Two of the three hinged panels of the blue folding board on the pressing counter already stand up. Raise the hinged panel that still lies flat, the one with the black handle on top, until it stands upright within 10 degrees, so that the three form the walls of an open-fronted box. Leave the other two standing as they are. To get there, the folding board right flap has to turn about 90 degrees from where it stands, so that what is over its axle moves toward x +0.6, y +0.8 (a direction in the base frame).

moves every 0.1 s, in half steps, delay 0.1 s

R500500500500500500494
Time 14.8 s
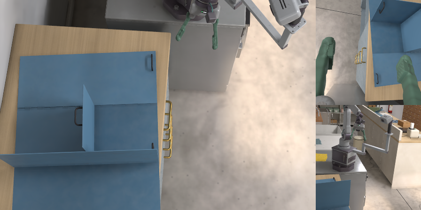C573 R521875412480574436403493522100

R496514501
R487534503501498498488
R476560504503498497500
R465582505504496495494
R461594508504494493500
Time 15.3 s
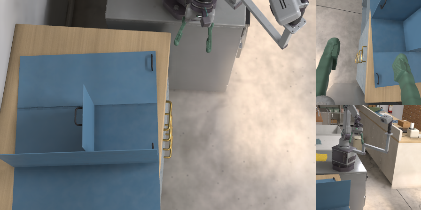C573 R517884413482576437402494521084

R458598511504494493493
R457596513505494491500
R456594517505494489494
R454590518505492489500
R452590522508490488494
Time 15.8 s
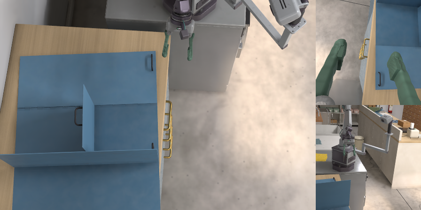C573 R505911416493579439401502515069

R451588528508490486500
R450584532507490483493
R451582534507490483500
R452584539507490483494
R453582543507490483500
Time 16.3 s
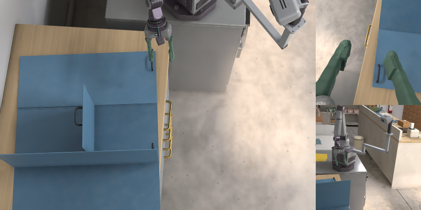C573 R491935425511583445402517505053

R454582548505490483500
R459576545502490484500
R465570544502492486500
R473558538503494490500
R480544528502496494500
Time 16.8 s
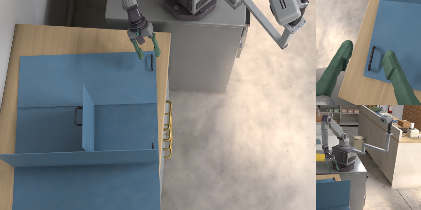C573 R480956437529581449405532497050

R487526517501498496500
hold
hold
hold
hold
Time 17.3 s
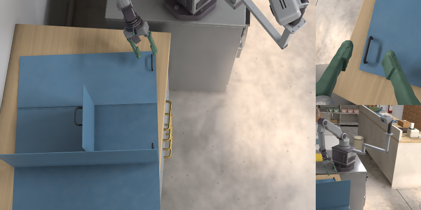C573 R478961440532580450406535496050

R504518499500500500490
R511536497500500500478
R515544498498500499500
R513542497498500499487
R511534499
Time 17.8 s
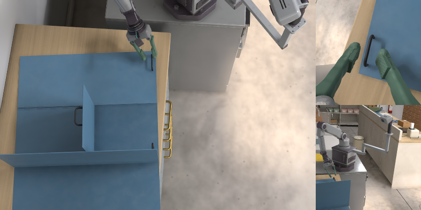C573 R480967440532580449406535495028

R509524498
R506514500
R502508499
hold
R500500500500500500497
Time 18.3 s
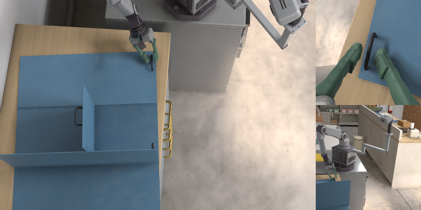C573 R482973439532580449406535496022

hold
R500500500500500500487
hold
hold
hold
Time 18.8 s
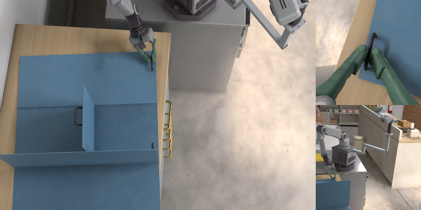C573 R482973439532580449406535496005

hold
R500500500500500500497
hold
hold
R501480498501500504500
R502458494503502511500
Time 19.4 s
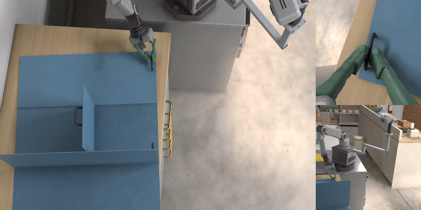C573 R482973439532580449406535496005

R500436484505506518500
R502420471506508522500
R502416461506508524500
R503420451507508527500
R501428442507510527500
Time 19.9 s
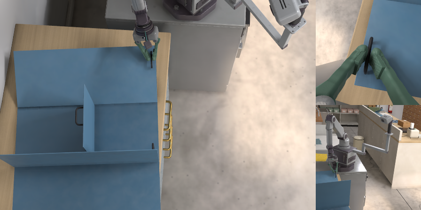C573 R482953432512587453401516503005

R501434434504512524500
R502444426503514519500
R504452424502516515500
R505468445502512509500
R500484469503508505500
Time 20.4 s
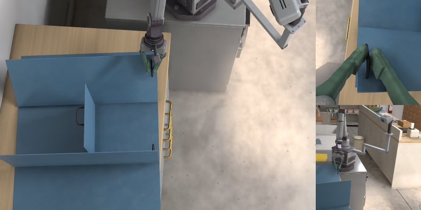C573 R483939416491590457401497515005

R496492478503506503500
R498494479503506503500
R498494479504504501500
R498494479504504499500
R498494477504504499500
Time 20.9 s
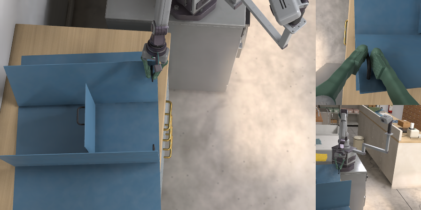C573 R484936408485591462402493521005

R498494477504504499500
R496496468510506501500
R495496449520506501500
R495500441527508501500
R498504448524506502500
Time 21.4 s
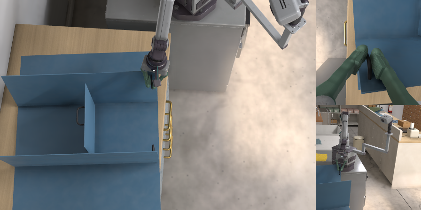C573 R484934398484595475403490524005

R498506460520504503500
R498506479
hold
R498504501500500500500
hold
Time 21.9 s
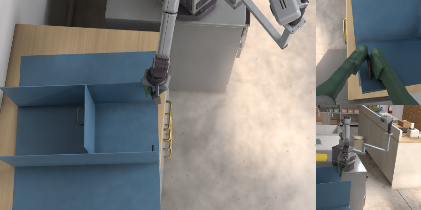C573 R484935391483598487404487525005

hold
R500500500
hold
hold
hold
R500500500500500500512
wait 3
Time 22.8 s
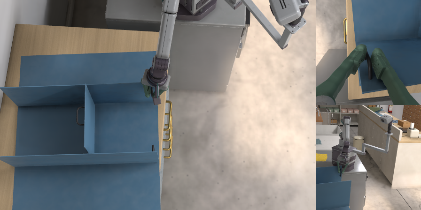C573 R484935391483598487404487525016

R500498500
R498480499495498503500
R498458501488496505500
R499428504479494507500
R500404506473492509500
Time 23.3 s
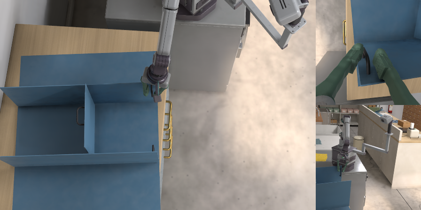C573 R484930391482597482404486524018

R504400516468492510500
R509410527465492507540
R515424550465492505540
R521436568468492504540
R525454575473494501540
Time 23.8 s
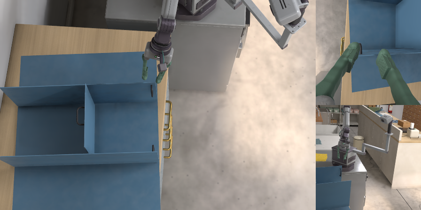C573 R485907396477587455403486522030

R523470575479494501540
R518482563487496501522
R514492547492498500500
R508498525
R502500507500500500500
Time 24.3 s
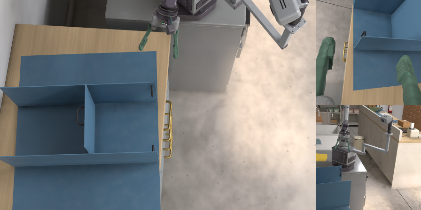C573 R491897415479574436402489519100

hold
hold
hold
hold
hold
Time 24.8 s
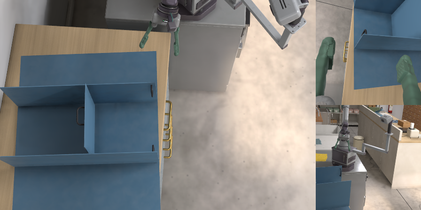C573 R491897416479574436402489519100

hold
hold
hold
hold
hold
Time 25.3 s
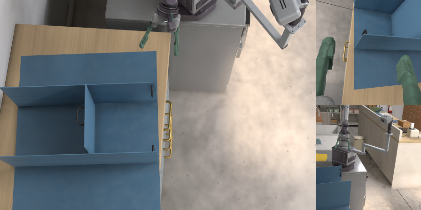C573 R491897416479574436402489519100

done
